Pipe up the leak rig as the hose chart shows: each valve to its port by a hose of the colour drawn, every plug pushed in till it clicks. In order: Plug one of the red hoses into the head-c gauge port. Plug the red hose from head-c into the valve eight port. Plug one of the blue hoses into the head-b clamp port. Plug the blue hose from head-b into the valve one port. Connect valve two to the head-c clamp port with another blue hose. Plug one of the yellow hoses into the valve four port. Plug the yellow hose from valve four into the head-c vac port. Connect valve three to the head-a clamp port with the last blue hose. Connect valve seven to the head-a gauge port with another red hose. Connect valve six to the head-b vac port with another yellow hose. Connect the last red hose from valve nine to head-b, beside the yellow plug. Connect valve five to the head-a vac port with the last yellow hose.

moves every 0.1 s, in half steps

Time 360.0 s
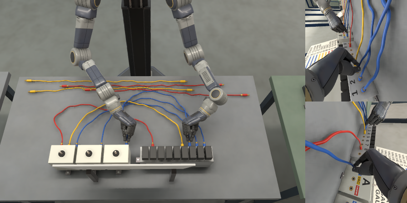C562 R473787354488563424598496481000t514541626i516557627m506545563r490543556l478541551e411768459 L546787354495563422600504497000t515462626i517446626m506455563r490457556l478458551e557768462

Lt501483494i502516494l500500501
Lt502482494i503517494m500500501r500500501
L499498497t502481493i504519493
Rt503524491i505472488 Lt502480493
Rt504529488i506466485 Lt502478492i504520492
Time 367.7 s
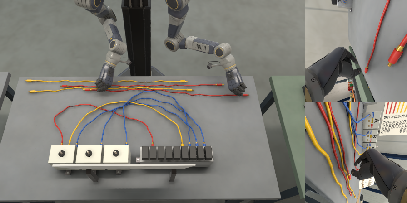C562 R434792426429568481522496403006t515532624i515562625m506544574r490540566l479539560e438772534 L618788418571568481522504597006t515468624i516438625m506456574r490459566l479461559e535781497

R528532497
R515526501
R504518499
R499510496
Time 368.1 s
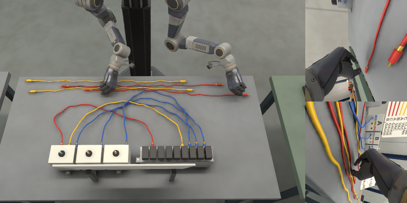C562 R437797426429568481522496403006t514532624i515562625m506544574r490540566l479539560e438772532 L618788418571568481522504597006t515468624i516438625m506456574r490459566l479461559e535781497

R499504489
R499504478500500500500t502500500
R498500474
R499490485
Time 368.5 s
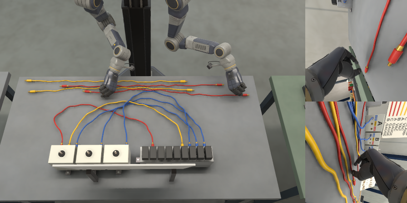C562 R437797421429568482522496403007t514531624i515562625m506544574r490540566l479539560e437775527 L618789418571568481522504597006t515468624i516438625m506456574r490459566l479461559e535781497

R495476496t503502500
R473462504
R453456509t500501500
R444466511498496499500e519484532
